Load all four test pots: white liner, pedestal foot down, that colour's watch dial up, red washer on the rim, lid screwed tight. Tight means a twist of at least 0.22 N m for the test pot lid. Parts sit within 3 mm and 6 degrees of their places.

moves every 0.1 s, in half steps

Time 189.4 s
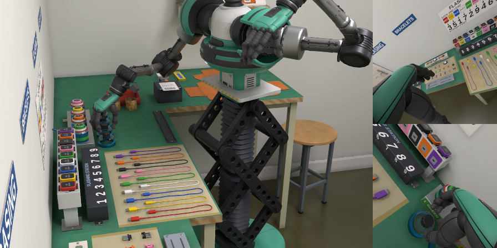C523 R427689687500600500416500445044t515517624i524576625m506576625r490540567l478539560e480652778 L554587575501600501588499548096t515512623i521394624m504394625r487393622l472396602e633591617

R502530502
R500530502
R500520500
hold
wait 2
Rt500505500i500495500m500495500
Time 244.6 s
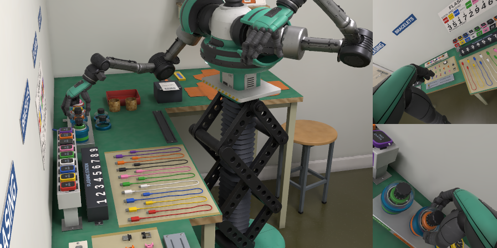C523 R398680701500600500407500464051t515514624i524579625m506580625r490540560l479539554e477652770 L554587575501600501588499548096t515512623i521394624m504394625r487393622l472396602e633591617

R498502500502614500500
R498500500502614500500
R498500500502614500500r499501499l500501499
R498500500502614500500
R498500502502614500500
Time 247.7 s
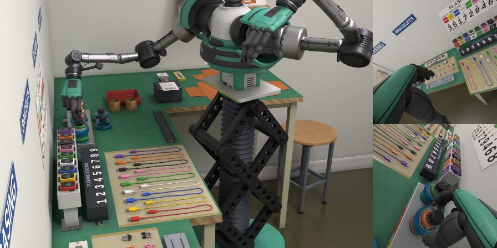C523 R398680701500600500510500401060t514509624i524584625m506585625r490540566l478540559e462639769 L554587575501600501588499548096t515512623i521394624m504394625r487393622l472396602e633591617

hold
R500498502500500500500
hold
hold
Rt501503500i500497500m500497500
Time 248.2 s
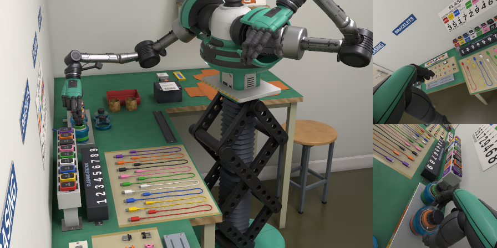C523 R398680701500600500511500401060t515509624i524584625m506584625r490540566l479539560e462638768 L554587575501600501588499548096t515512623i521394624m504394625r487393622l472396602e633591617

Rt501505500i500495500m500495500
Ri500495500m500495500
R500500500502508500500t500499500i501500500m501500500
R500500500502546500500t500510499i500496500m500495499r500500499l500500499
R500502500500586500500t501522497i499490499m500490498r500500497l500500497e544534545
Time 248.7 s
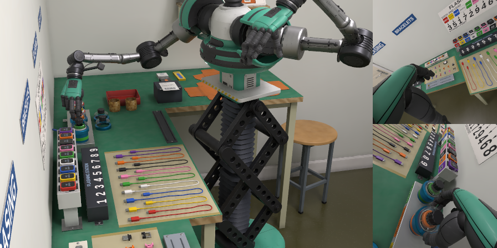C523 R398680701500600501490501401053t514513624i524581625m506581625r490540565l479539559e463640770 L554587574501600501588499548096t515512623i521394624m504394625r487393622l472396602e633591617

R500502500500608500500t503530494i498485498m499486497l501500497
R500500500500612500500r500500497
R500500498500614502500t503530494i498484498m500485497r500500497l501501497e542538498
R500500496500614502500
R498500498500614500500r500500497l500500498
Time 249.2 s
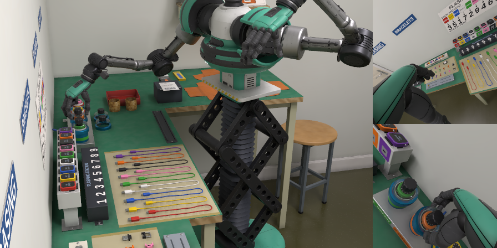C523 R398680701500600500411500455051t514514624i524580625m506579625r491540561l479540555e475649774 L554587575501600501588499548096t515512623i521394624m504394625r487393622l472396602e633591617

R498500498500614500500t504530493r500500497l500500498
R498500498502614500500
R498500498502614500500
R498500498502614500500r499501498l500501498
R498500500502614500500
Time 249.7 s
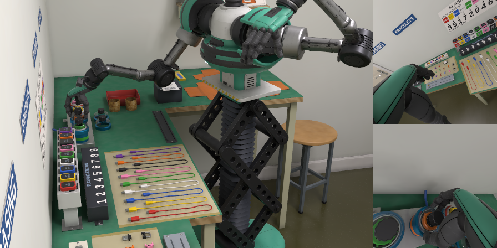C523 R398680701500600499414501552051t514513624i524579625m506579625r490540557l479540552e477654751 L554587575501600501588499548096t515512623i521394624m504394625r487393622l472396602e633591617

R498498500502614500500
R498498500502606498500m500487496r500502499l500501499e470452401
R500498498502568498500
R500498498502528498500
R500498500
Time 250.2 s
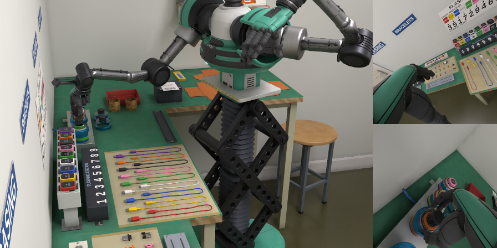C523 R398680701500600500460500591051t514513624i524579626m506579625r490542556l478541551e473647732 L554587575501600501588499548096t515512623i521394624m504394625r487393622l472396602e633591617

Rt506531493r500501499
Rt504524496i498489499m500490498r500501500
Rt501508499i499496499m500497499r499500500
R498498500t499500500i500501500m500501500r500499500
Rt499499500m500501500
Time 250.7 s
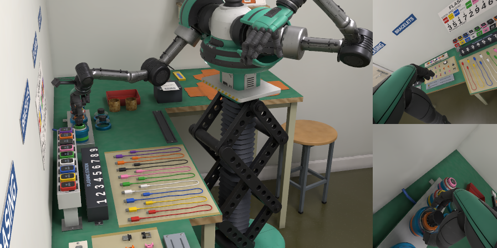C523 R398680701500600500460500591054t514511624i524581625m505580625r490542556l478541551e472647732 L554587575501600501588499548096t515512623i521394624m504394625r487393622l472396602e633591617

R498498500500492500500t499499500i500502500m500502500
R500500500500456500500t500499500i500502500m500502500
R502500500500414500500t500497500i500504500m500504500
R504502500500392498500t500497500i500502500
R504502500500386498500m500501500e517526610
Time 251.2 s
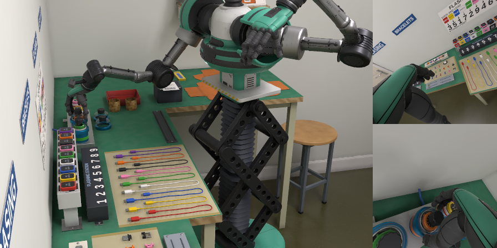C523 R398680701500600500415500553061t514508624i524584626m505584625r490542556l478541551e476653745 L554587575501600501588499548096t515512623i521394624m504394625r487393622l472396602e633591617

R502500500498386498500t501500500r500498503l500499501
R502500498498386500500t501501500m501500500r500499506l500498505
R500500498498386500500t501502500m501500500r500499505l500499504
R500500502498386500500l500499503
R500500504498386498500r500500502l501499504
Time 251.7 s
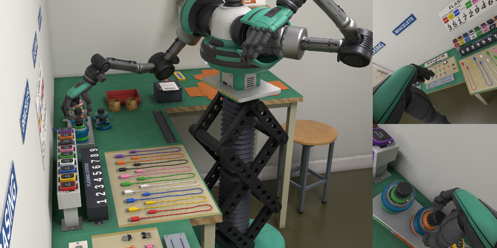C523 R398680700500600501406501465060t514509624i524584626m506584625r490540561l478540555e477652770 L554587575501600501588499548096t515512623i521394624m504394625r487393622l472396602e633591617

R500500504498386498500r500500502l501499504
R498498502496386498500r500500502
R498498502496386498500r500500502
R498496500496386500500r500500502
R498496500496394500500r500500502
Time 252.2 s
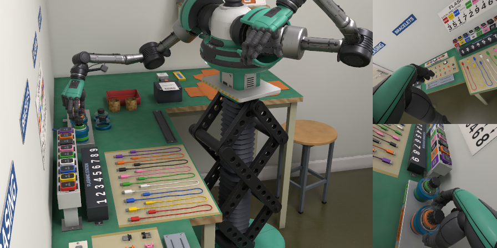C523 R398680701499600501490501400060t515509624i524584626m506584625r490540565l479539559e466641774 L554587575501600501588499548096t515512623i521394624m504394625r487393622l472396602e633591617

R500496498496432498500
R500496500498472498500
R500498500l500500501
hold
Rt500503500i500497500m500497500
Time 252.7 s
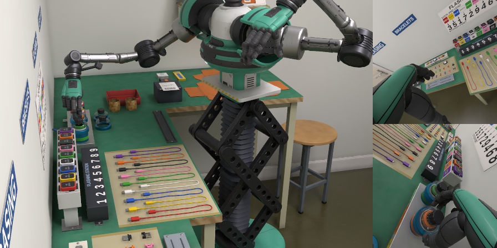C523 R398680701500600500511500401060t515509624i524584626m506584625r490540566l479539560e462638768 L554587575501600501588499548096t515512623i521394624m504394625r487393622l472396602e633591617

Rt500505500i500495500m500495500
Ri500495500m500495500
Rt501500500i499500500m500500499
R500500502502508500500t501510500i499496500m500495499r500500499l500501499
R500502502502546500500t501522497i499490499m500490498r500500497l501500497
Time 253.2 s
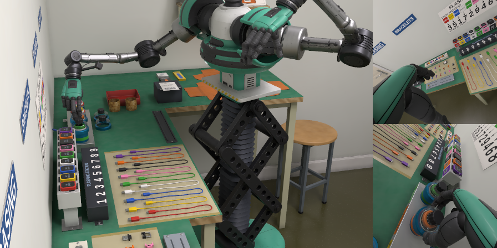C523 R398680701500600501506501400053t515513625i524581626m507582625r490540565l479539559e462638769 L554587575501600501588499548096t515512623i521394624m504394625r487393622l472396602e633591617

R498502500500586500500t502530494i499485498m499485497
R500502500500608502500r500500497l501500497
R500502500500614502500t502529493i498484497m499484496r500500497l501500497e548536527
R498502498500614502500
R498502498500614500500r500500497l500500498
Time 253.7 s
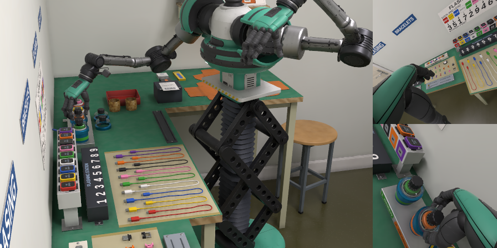C523 R398680701500600500429500430051t515514624i524580625m506580625r491540561l480539555e473646777 L554587575501600501588499548096t515512623i521394624m504394625r487393622l472396602e633591617

R498500498502614500500m500485497l500500498
R498500500502614500500t502530493i499486498m500486497r499500497l500500498
R498500500502614502500
R498500500502614502500
R498500500502614500500i498486498r500501499l500501499
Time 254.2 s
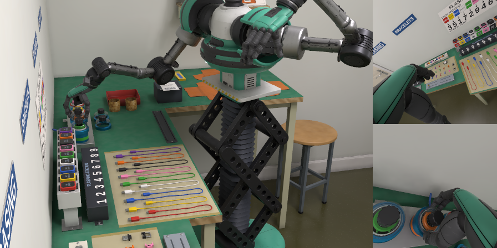C523 R398680701500600499403500524051t515513624i525579625m506580625r490540558l479539553e476654758 L554587575501600501588499548096t515512623i521394624m504394625r487393622l472396602e633591617

R498500500502614500500
R498498500502614500500
R500498500502606500500r500501499l500501499
R500498500502568498500
R500498500502528498500
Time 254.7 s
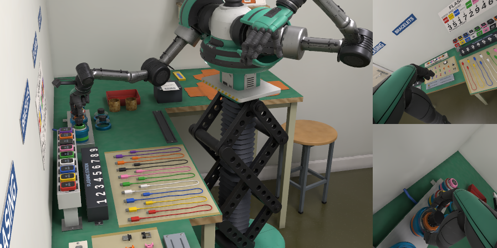C523 R397681701500600500457500590051t513513624i524579625m506580625r490541557l478541551e472647733 L554587574501600501588499548096t515512623i521394624m504394625r487393622l472396602e633591617

Rr500502499l500501500
hold
Rt503523496i499490499m500489498r500501500
Rt501508500i499496500m500496500r500499500
Rt500499500i500501500m500501500l500499500
Rt500499500i500501500r500499500
R500498500500492500500t500499500i500502500m500502500
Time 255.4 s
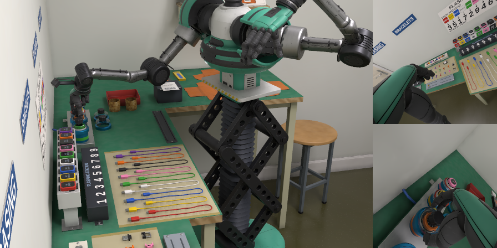C523 R397681701500600500459500591055t513511624i524580625m506581626r490542556l478541551e472646732 L554587575501600501588499548096t515512623i521394624m504394625r487393622l472396602e633591617

R500500500500456500500t500499500i500502500m500502500e507524547
R502502500498414500500t500497500i500504500m500504500
R504502502498392498500i500502500m500503500
R504500500500386498500t500497500m500501500r500500501
R502500500500386500500t501500500m500499500r500499502l501498502e513508612
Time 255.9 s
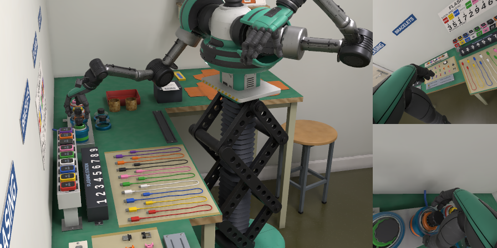C523 R398681701501600501406500534062t513507624i524584625m506585626r490542557l478541551e476654751 L554587575501600501588499548096t515512623i521394624m504394625r487393622l472396602e632591617

R502502500498386500500r500499506l501499505
R502500500498386500500t501502500r500499504
R502500500498386500500r500500503l500500503
R500498502498386498500r500500502l500500502
R500498504498386498500t501501500
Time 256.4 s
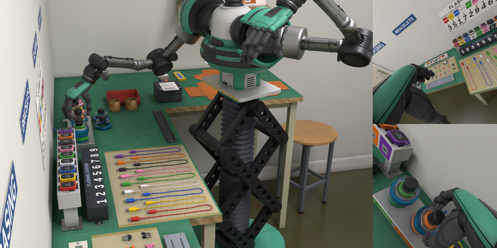C523 R398681701500600502421502438060t514509624i524584626m506584626r491540562l478539557e474649774 L554587575501600501588499548096t515512623i521394624m504394625r487393622l472396602e633591617

R498498502496386498500r500500502l501500502
R498498502496386498500r500500502
R498498500496388498500l500500502
R498496500496394500500r499500502
R500496498496430500500l500500501
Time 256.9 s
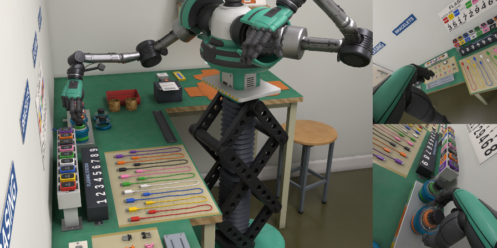C523 R398680701500600500505500400060t515509624i524584626m506584626r490540565l478539559e463639772 L554587575501600501588499548096t515512623i521394624m504394625r487393622l472396602e633591617

Rr500500501
hold
R500498502500500500500
hold
hold
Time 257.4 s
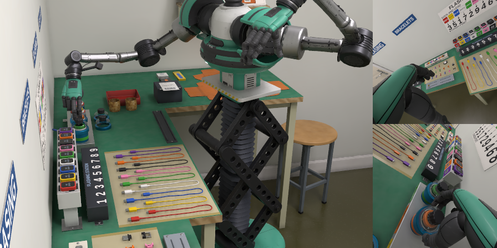C523 R398680701500600500511500401059t515509624i524584626m506584626r490540566l479539559e461637769 L554587575501600501588499548096t515512623i521394624m504394625r487393622l472396602e633591617

Rt500503500i500497500m500497500
Rt500505500i500495500m500495500
Rt500505500m500495500
R500500500500508500500t500505500i499500500m501500500
R500500500500546500500t500510500i499495500m500495499r500500499l500500499
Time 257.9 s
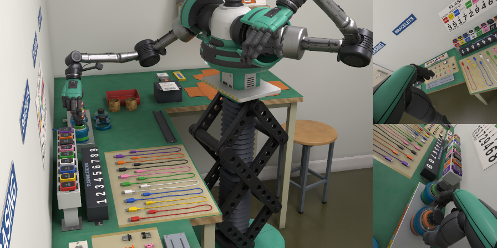C523 R398680701500600500506500400055t515512624i524581626m506582626r490540566l479539559e462637770 L554587575501600501588499548096t515512623i521394624m504394625r487393622l472396602e633591617

R498502500502586500500t502521497i499490499m500490497r500500497l500500497
R500502500500608500500t503529494i499485498m499485496l501500497e548534547
R500502500500612502500r500500497
R500502498500614502500t502529493i498484497m500484496r500500497l501501498
R498500496500614500500l501501498
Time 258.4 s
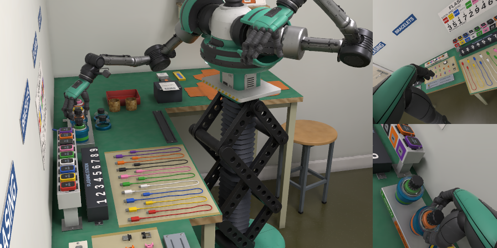C523 R398681701500600500422500438051t514514624i524580625m506580625r490540561l479540556e472645778 L554587575501600501588499548096t515512623i521394624m504394625r487393622l472396602e633591617

R498500498500614500500r500500497l500500498
R498500498500614500500t504530494i498485498m500486497r500500497l500500498
R498500500502614500500
R498500500502614500500t504531493i498486498r499501498l500501498
R498500500504614500500
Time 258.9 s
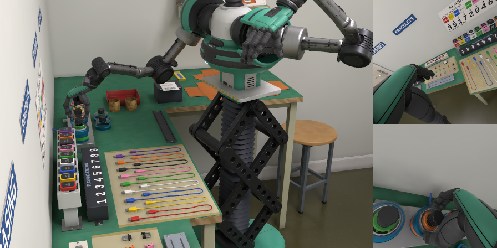C523 R398681701501600499403501523051t514513624i524579625m506579625r490540558l479540553e475653759 L554587575501600501588499548096t515512623i521394624m504394625r487393622l472396602e633591617

R498498500504614500500
R498498500502614500500r500501499l500501499
R500498500502606500500
R500498500504570500500
Rt505531493r500501499
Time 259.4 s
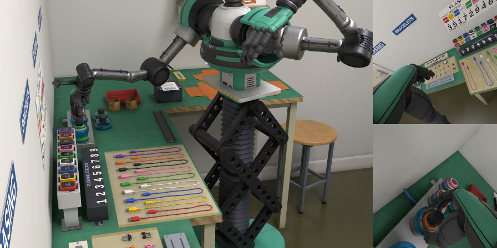C523 R398681701500600500459500591051t513513624i524579625m506580625r490542557l478542551e472647734 L554587574501600501588499548096t515512623i521394624m504394625r487393622l472396602e633591617

R500498500
hold
Rt504524496i499489499m500490498
R498498500500500498500t501508500i500496500m500496500
Rt499499500i500501500m500501500
Rt500499500m500501500
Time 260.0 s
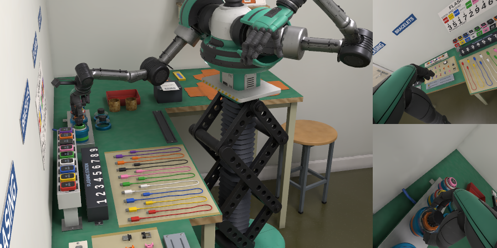C523 R398681701500600499460500592054t513511624i524580626m506580626r490542556l478542551e471646733 L554587575501600501588499548096t515512623i521394624m504394625r487393622l472396602e633591617

R500498500500492500500t500499500i500502500m500502500
R500500500500454500500t500499500i500503500m500502500
R502502500500414498500t500497500i500504500m500504500e516536584
R504502500500392498500m500502500
R504500500500386500500t500497500i500501500r500499501l500500501
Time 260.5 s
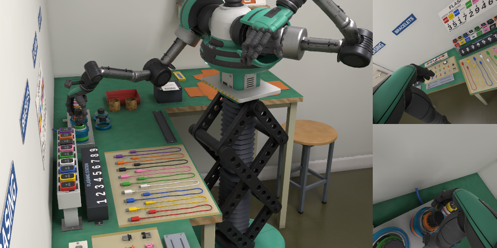C523 R397681701500600500421500561061t513508624i524584626m506584626r490542556l478542551e474652747 L554587575501600501588499548096t515512623i521394624m504394625r487393622l472396602e633591617

R504500500500384500500t501500500r500499504l501498503
R502500500500386498500t501501500e505492609
R502500500498386498500t501502500i499500500r500499507l501497504
R500500500498386498500t501502500
R500500502498386500500r500499505l500499503
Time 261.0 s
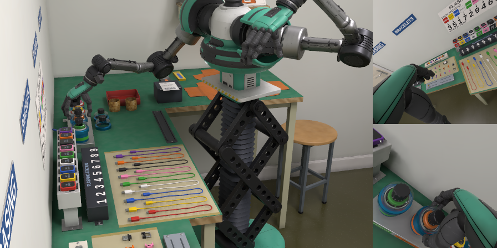C523 R398681701501600501403501475061t514508624i524584626m506584626r490541562l479539556e475650772 L554587575501600501588499548096t515512623i521394624m504394625r487393622l472396602e633591617

R498498504498386500500
R498498502496386498500
R498496502496386498500l500500501
R498496500496386498500
R498496500498394500500l500501501
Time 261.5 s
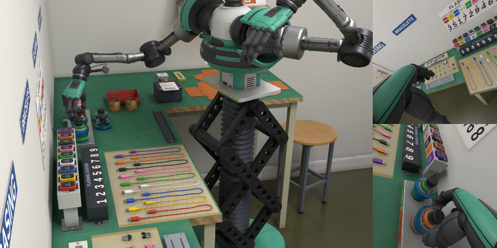C523 R398681701500600501480501402060t515509624i523584626m506584626r490540566l478538558e465640775 L554587575501600501588499548096t515512623i521394624m504394625r487393622l472396602e633591617

R500496498496430500500
R500496500498472500500l501501501
hold
hold
hold
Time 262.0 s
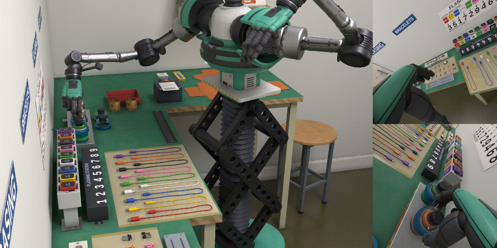C523 R398680701500600500511500401060t515509624i523584626m506584626r490540566l479539559e461637770 L554587575501600501588499548096t515512623i521394624m504394625r487393622l472396602e633591617

Rt500503500i500498500m501497500
Rt500505500i500495500m501495500
R500500500m500495500
R500500500500508500500t500504500i500499500m500500499
R500502500500544500500t501510499i500496499m500495498r500500499
